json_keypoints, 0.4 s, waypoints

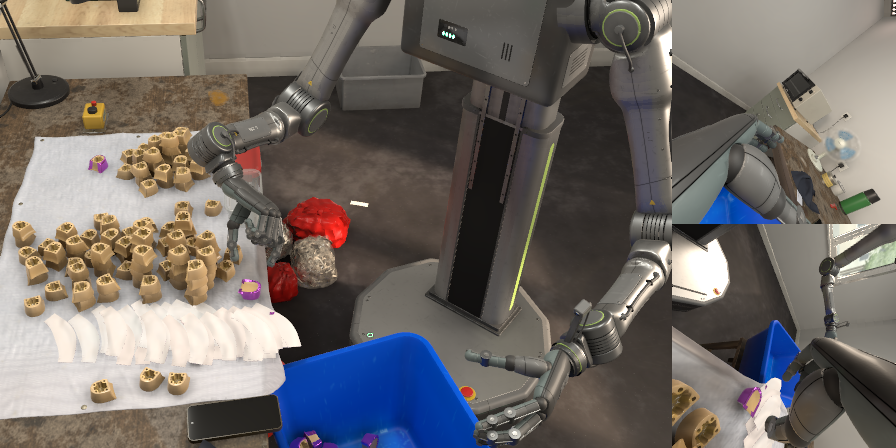R 592 -199 831, 56 31 -76, -49 87 0, 38, tips 18 17 148, 18 94 149, 7 52 88, -12 48 79, -25 46 71. L 655 360 914, 62 -78 -8, -78 -62 9, 114, tips 18 13 147, 25 -124 148, 5 -124 149, -15 -125 145, -33 -123 122. Camera 1425 634 1915, -61 -46 -65, -62 78 3
{"right": {"points": [524.8, -236.7, 923.2, 606.5, -224.4, 831.5, 578.2, -173.8, 831.3], "thumb": [18.1, 17.3, 147.7], "index": [17.7, 94.0, 149.3], "middle": [7.4, 52.0, 88.4], "ring": [-11.6, 47.7, 78.8], "little": [-24.9, 46.4, 71.0]}, "left": {"points": [581.6, 454.3, 923.1, 603.2, 318.5, 920.0, 707.7, 401.7, 907.5], "thumb": [17.9, 12.6, 147.0], "index": [25.1, -124.1, 148.4], "middle": [4.7, -124.5, 149.1], "ring": [-14.9, -125.3, 144.7], "little": [-33.4, -123.0, 122.4]}}

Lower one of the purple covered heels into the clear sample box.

{"right": {"points": [541.4, -223.8, 856.6, 623.3, -214.3, 764.7, 596.7, -162.8, 764.6], "thumb": [18.2, 17.5, 147.9], "index": [17.7, 93.1, 149.3], "middle": [7.4, 52.0, 88.1], "ring": [-12.2, 47.8, 78.9], "little": [-24.5, 46.4, 71.0]}, "left": {"points": [581.8, 454.2, 922.9, 603.4, 318.5, 919.8, 707.9, 401.7, 907.4]}}
